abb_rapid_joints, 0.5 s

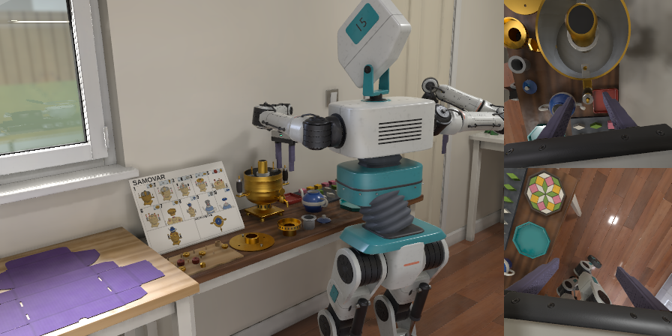R joints 137 100 -104 143 -67 115 -73, 220 -360 299, 0 0 -100, -85 -53 0, 128. L joints 95 15 -99 58 98 -86 -26, 587 111 198, 0 0 -100, 93 36 0, 66. Torso joints 357. Base. Camera -1276 957 730, 91 -33 -25, -35 -93 -4
T_ROB_R: MoveAbsJ [137.2,100.2,-104.0,142.7,-67.3,115.1,-73.2], vmax, fine, tool0;
T_ROB_R: g_MoveTo 128.0;
T_ROB_L: MoveAbsJ [94.8,14.7,-98.8,58.3,97.9,-86.0,-26.0], vmax, fine, tool0;
T_ROB_L: g_MoveTo 66.2;
Set_torso [357.0];
Set_base [0.0,0.0,0.0];

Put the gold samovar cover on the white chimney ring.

T_ROB_R: MoveAbsJ [137.1,100.2,-104.1,142.8,-67.4,115.0,-73.2], vmax, fine, tool0;
T_ROB_L: MoveAbsJ [99.8,24.1,-99.0,77.0,99.8,-87.1,-17.0], vmax, fine, tool0;
